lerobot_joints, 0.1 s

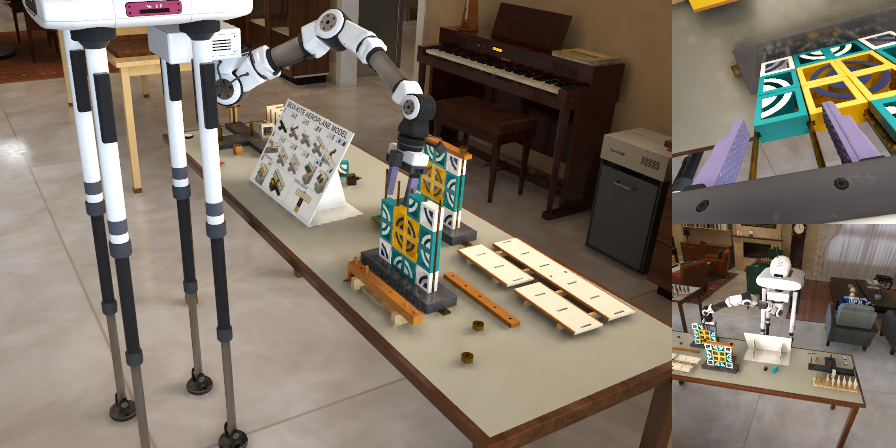R joints 41 123 138 73 26 65 -81, 459 -563 205, -20 -1 -98, 0 -100 1, 70. Torso joints 682. Base. Camera -475 -1890 883, 45 79 -43, 87 -49 2
{"j1.pos": 41.2, "j2.pos": 122.9, "j3.pos": 137.8, "j4.pos": 73.0, "j5.pos": 25.7, "j6.pos": 64.8, "j7.pos": -80.7, "grip.pos": 64, "t1.pos": 681.6, "forward.pos": 0.0, "left.pos": 0.0, "turn_left.pos": 0.0}

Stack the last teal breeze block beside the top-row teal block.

{"j1.pos": 40.5, "j2.pos": 123.0, "j3.pos": 137.3, "j4.pos": 72.9, "j5.pos": 25.9, "j6.pos": 65.2, "j7.pos": -80.8, "grip.pos": 64, "t1.pos": 681.9, "forward.pos": 0.0, "left.pos": 0.1, "turn_left.pos": 0.0}
